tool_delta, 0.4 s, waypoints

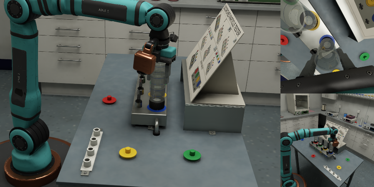R 76 574 1297, 0 100 -1, 90 0 -44, 57. Base. Camera 753, 1 44 90, 100 -2 0

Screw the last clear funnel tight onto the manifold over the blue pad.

R500500500499501504515 B500500500
